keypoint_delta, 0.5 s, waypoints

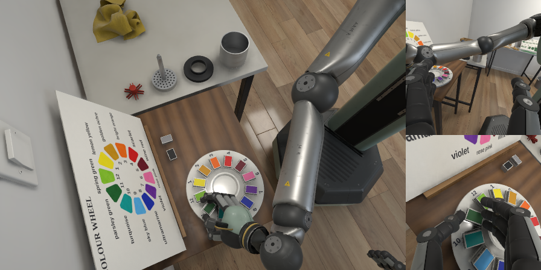R 16 708 74, -55 72 42, 26 -32 91, 26, tips 0 -23 145, 23 21 146, 0 21 146, -23 22 147. L 385 522 9, -54 7 84, 83 -10 54, 126, tips 0 76 145, 23 -74 147, 0 -74 147, -23 -74 147. Camera 748, 0 93 37, 100 0 0

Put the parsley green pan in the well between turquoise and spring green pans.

R500500501499501497502498505t500498500i500502500m500502500r500500500 L500500500500500500500500500
